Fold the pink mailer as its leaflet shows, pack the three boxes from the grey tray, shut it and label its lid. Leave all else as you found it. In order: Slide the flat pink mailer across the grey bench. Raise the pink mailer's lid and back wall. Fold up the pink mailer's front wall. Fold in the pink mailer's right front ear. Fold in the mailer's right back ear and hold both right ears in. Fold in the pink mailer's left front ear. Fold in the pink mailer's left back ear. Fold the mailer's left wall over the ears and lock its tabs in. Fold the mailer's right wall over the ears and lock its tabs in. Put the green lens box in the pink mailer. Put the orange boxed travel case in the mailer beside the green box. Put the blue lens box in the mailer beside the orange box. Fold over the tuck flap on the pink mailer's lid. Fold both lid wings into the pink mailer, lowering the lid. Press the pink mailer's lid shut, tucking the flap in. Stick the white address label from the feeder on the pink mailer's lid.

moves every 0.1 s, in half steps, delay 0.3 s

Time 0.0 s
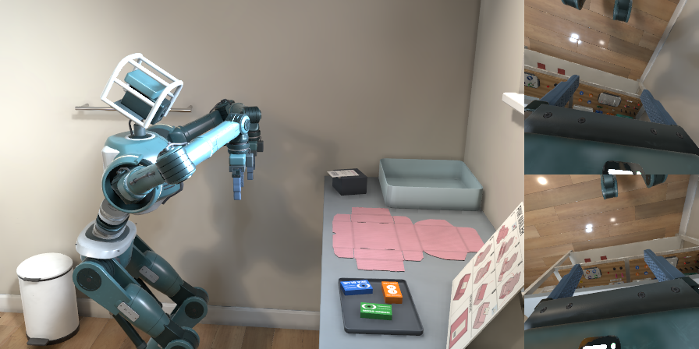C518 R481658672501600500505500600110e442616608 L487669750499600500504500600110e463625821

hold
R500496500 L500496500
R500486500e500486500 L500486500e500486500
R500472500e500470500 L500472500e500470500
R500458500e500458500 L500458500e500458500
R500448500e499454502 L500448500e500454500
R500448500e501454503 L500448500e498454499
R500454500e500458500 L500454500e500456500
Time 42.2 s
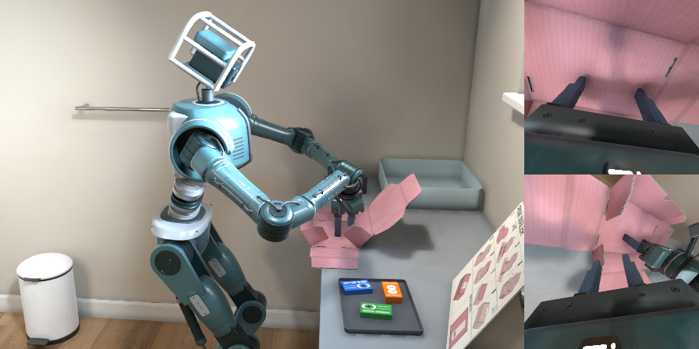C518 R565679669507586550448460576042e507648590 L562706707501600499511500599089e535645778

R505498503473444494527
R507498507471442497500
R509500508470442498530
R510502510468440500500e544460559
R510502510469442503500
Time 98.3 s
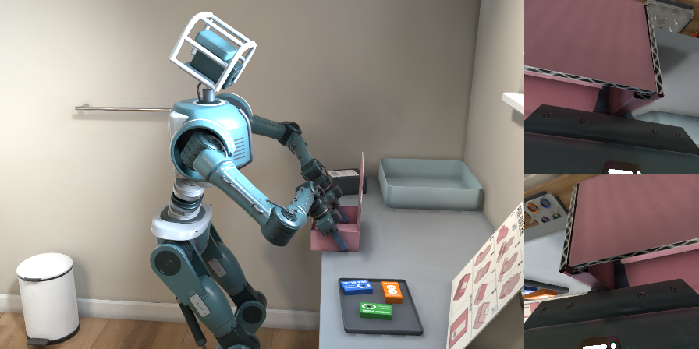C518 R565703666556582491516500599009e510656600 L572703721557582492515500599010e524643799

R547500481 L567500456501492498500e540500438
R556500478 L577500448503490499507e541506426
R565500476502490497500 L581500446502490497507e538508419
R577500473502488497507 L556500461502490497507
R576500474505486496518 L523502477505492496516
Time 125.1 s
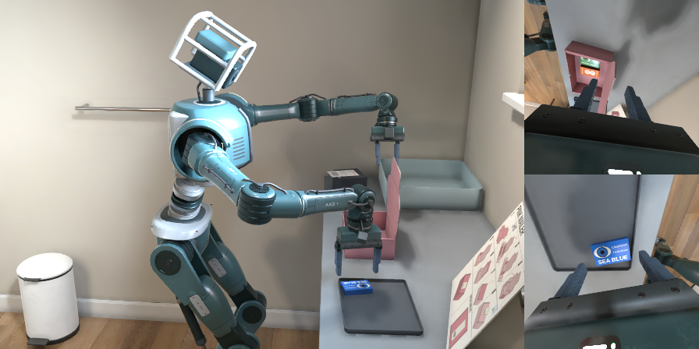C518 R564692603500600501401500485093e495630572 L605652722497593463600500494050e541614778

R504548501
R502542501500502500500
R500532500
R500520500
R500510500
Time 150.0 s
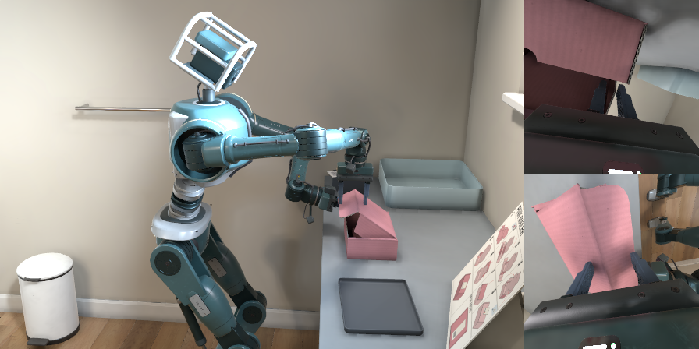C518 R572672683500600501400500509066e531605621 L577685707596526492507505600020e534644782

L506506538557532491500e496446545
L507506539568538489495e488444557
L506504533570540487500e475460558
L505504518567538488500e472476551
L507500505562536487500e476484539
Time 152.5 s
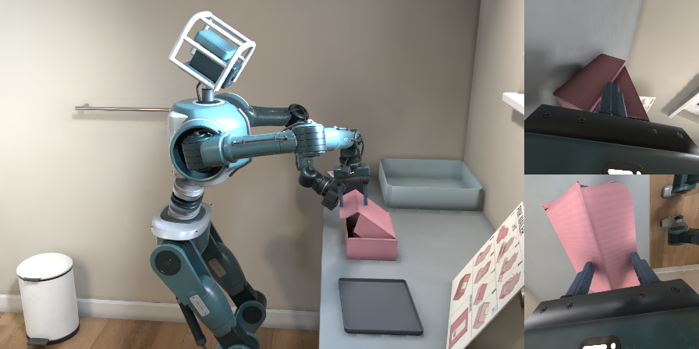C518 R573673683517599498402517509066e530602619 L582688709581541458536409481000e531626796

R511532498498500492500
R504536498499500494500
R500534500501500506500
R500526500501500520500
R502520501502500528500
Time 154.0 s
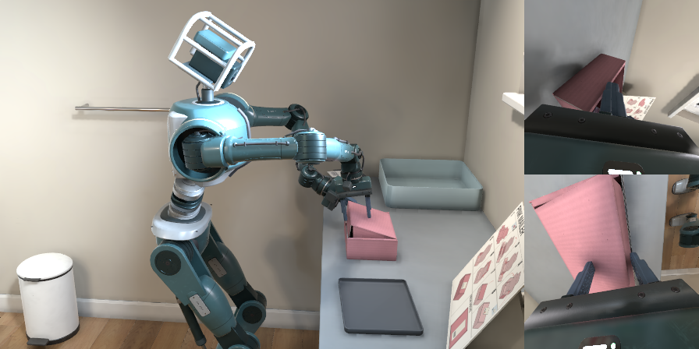C518 R576684682517599499402517510064e531608620 L582688709581541458536409481000e531626796

R458518505502500518500
R456516504501500513500
R464516502
R476518503
R489520502e500504500
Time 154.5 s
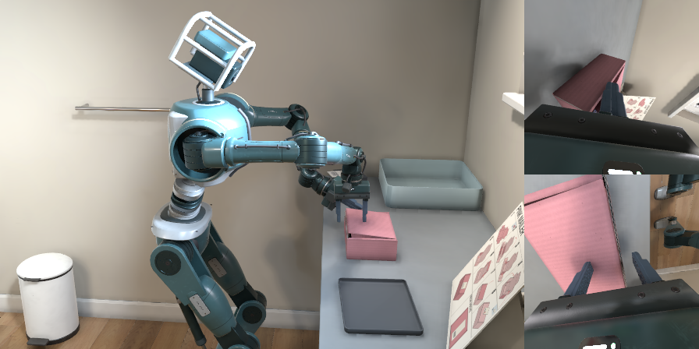C518 R570687683504600500400504509071e532612621 L582688709581541458536409481000e531626797

R497516501e501502503
Re501500503
hold
hold
R500472500 L499502502503498507510
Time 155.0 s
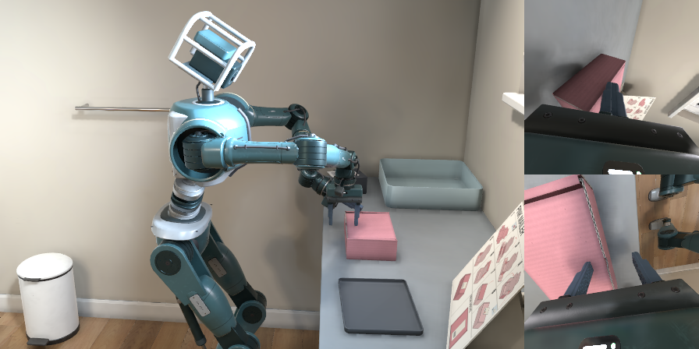C518 R565690683502600500400502509070e531612620 L582688709581541458536409481000e531626796

R501440498501500506496 L498482506503498507517
R511430495 L490470518501498503500
R516446491502500501483 L480470537498494499516
R531458483503500499500 L468474568498488496500
R544466474506500499471e495488487 L457476594495484494505
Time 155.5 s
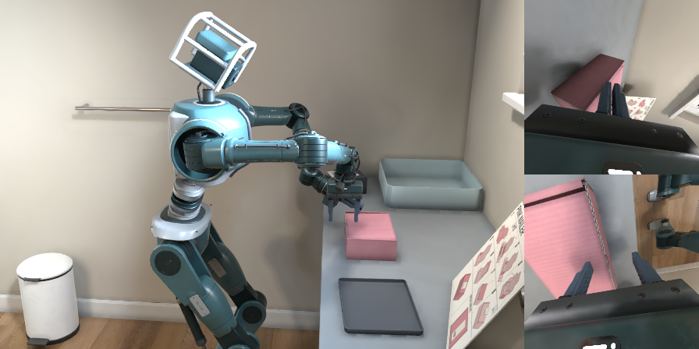C518 R565684683501600500400500509068e531609619 L583686710580543458538410480009e530624797

R557472466508500498500e494494484 L449480617494482491500
R569478460508500498460e498502492 L445482630495480489504
R582486452510500500467e501512496 L446488635494480491500e354504582
R584492451510500500500 L451490636494480491500e344496568
R554498467507500497500 L459494634497480491500
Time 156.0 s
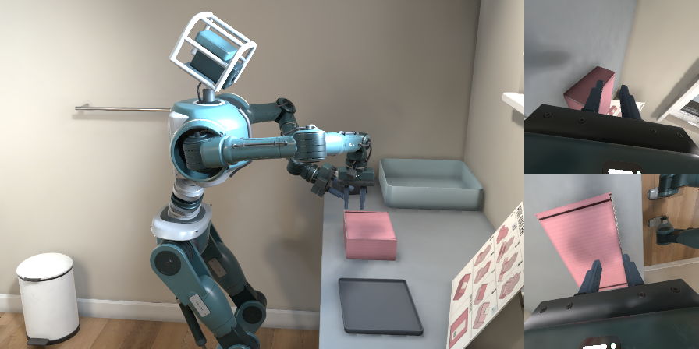C518 R574673678501600504400500509033e530606616 L574679729586538466536408487030e515622813

R521500488 L468496628496482492500
L476500624496486492500
R500500500500500500500 L481502620497486493500
L485506618496486495500
R500502500 L489508619496488495500
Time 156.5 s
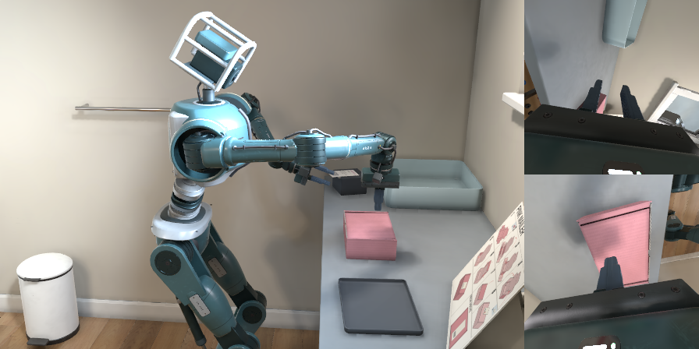C518 R589671669501599511400500509000e530608616 L562677763593530480530405497034e478619829

L492512621496488495500e445490496
L496514611496490495500e462498496
L500508570e481504496
L499504526500496500500e494502498
L501500503500498500500
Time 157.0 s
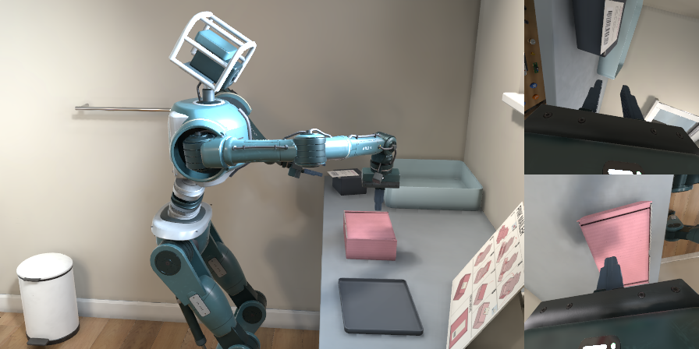C518 R589671669501599511400500509000e530608616 L559678794596525490525403503034e458614829

hold
L501500498
L502502501501500498500
L503514514502500489500e528502505
L506526526504502483500e557506505
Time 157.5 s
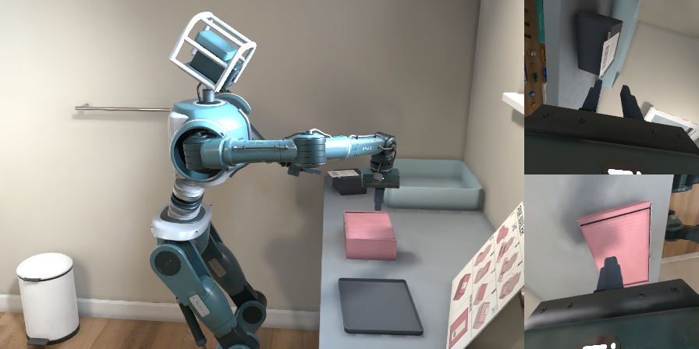C518 R589671669501599511400500509000e530609616 L559679803597523493524403505034e455614828

L507532525505502479500e573512506
L511528520505502479496e574520502
L518524512504502481500
L527520506502500482493
L529512503502500487500
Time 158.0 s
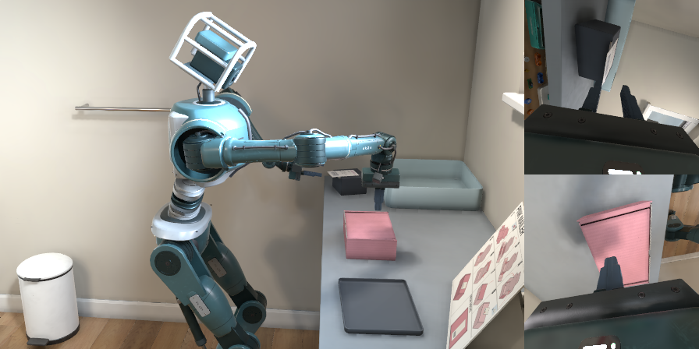C518 R589671669501599511400500509000e530609616 L560684807599514492514401502034e465615829

L527506504502500494496
L525500505501498498500
L521500505501498498478
L513500502
hold
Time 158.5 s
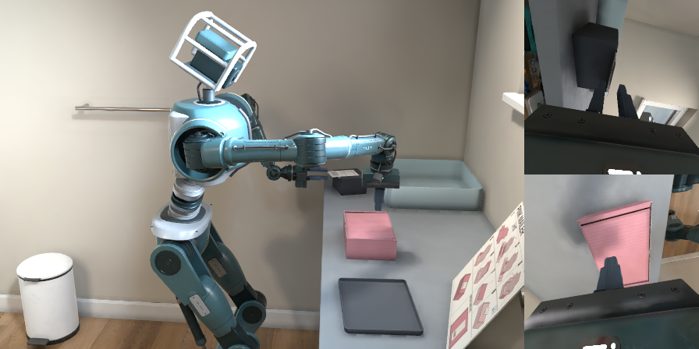C518 R589671669501599511400500509000e530608616 L566688809600500491500400500022e479621828

hold
hold
hold
L497484501499500504500
L497466498499500509500
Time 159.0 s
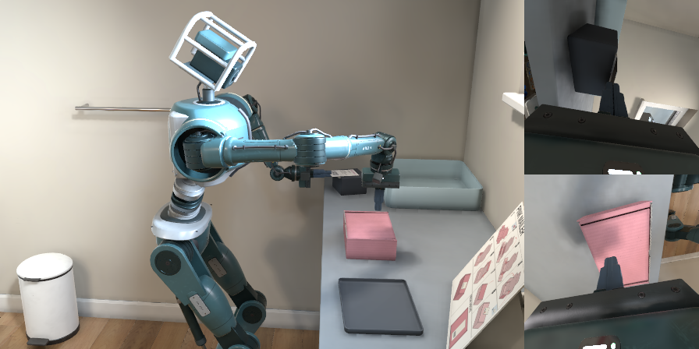C518 R589671669501599511400500509000e530608616 L569688810600500492500400500000e481621828

L497452486498500511500
L502448465499500509500
L511450427498500506500
L516454392499500504500
L516470378499502504500
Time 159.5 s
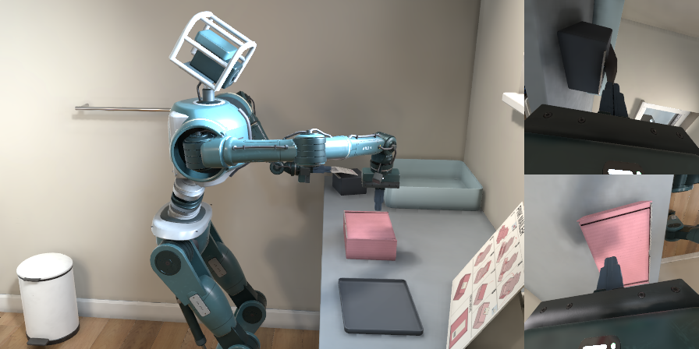C518 R589671669501599511400500509000e530608616 L568682809600504492504400501000e473618829

L512486380499506502500
L508498382500508500500
L505500382500508500500
L505498380500508500500
L504498377500508500500
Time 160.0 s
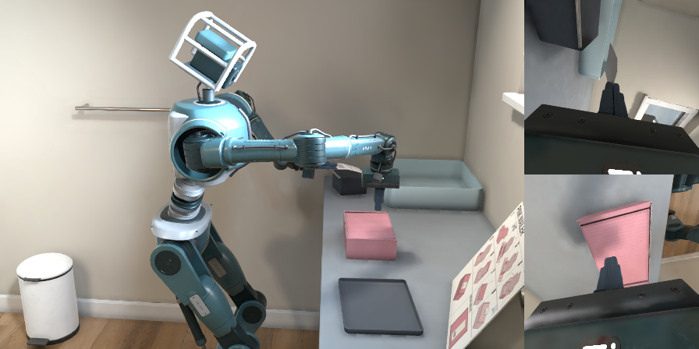C518 R589671669501599511400500509000e530608616 L571673783599509491509400502000e476618829

L504498377500508500500
L504500377501508498500
L504500377499510497500
L505500375498510499500e590546428
L508500375500510500500e588540422
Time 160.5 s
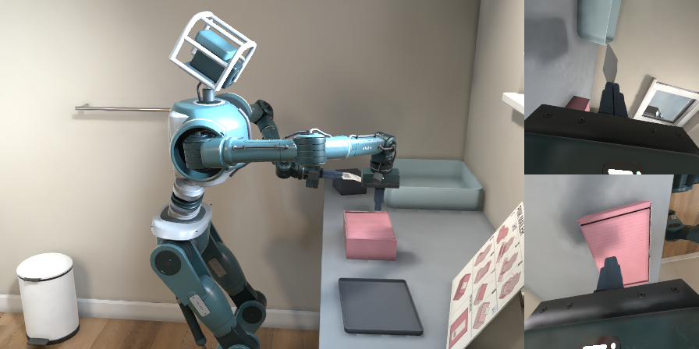C518 R589671669501599511400500509000e530608616 L572672752598509484509400501000e498628822

L511502371500512500500e583536411
L512506370500512500500
L512506370500512500500
L510508376500510500500e551532404
L507508384499510502500e543524406
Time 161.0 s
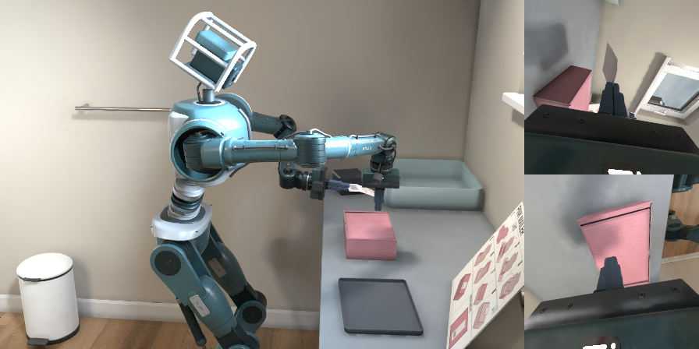C518 R589671669501599511400500509000e530609616 L574673720596508475508400500000e521639803

L501508396e531522412
L496510410500504500500e521524420
L494510423e513522429
L497510437e507518440
L497506462
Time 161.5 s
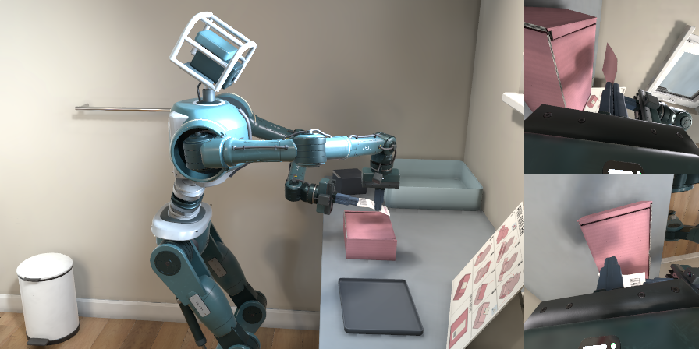C518 R589671669501599511400500509000e530608616 L576674688594508467509400500000e534647778

hold
hold
hold
R510516521 L489516505
R520530538 L480532508500502500500
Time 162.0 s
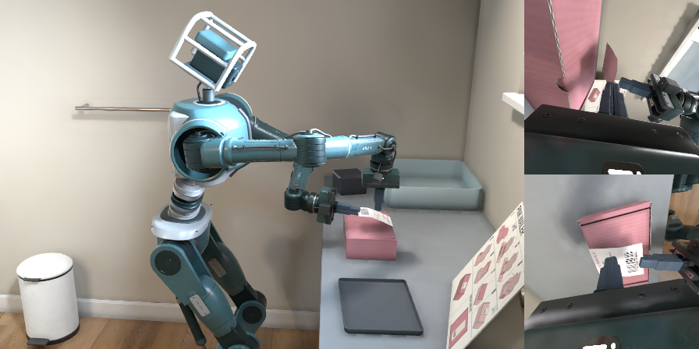C518 R589671669501599511400500509000e530608616 L575676675594508466508400500000e536651765

R521538541500498500500 L480538508
R515534527 L489532505500502500500
R508532513 L496526499
R507530505 L498520499
R504530501 L500512500
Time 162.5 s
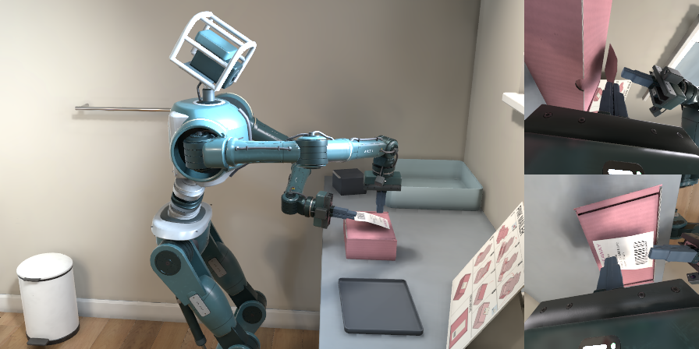C518 R592676674501599511400500509000e532612623 L572681677594508466508400500000e534654766

R503530499
R500532500
R500534500
R500528500
R500522500
